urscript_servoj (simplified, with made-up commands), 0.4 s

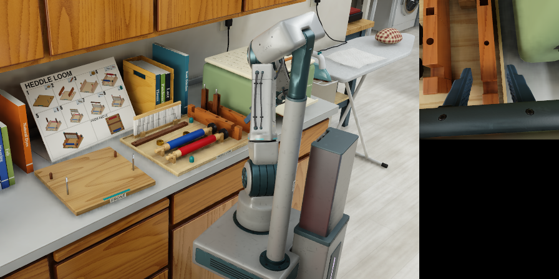R joints 49 24 -25 112 67 46 72, 351 -455 73, 59 -13 -79, -20 -98 0, 46. Torso joints 496. Base. Camera -546 1293 1017, 47 -75 -47, -83 -55 5
servoj([0.8558, 0.4226, -0.4401, 1.9604, 1.1670, 0.7989, 1.2491])
rq_move(149)
set_torso([0.496])
set_base([0.000, 0.000, 0.0000])

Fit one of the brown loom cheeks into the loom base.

servoj([0.8647, 0.4827, -0.4051, 1.9646, 1.2507, 0.7607, 1.1754])
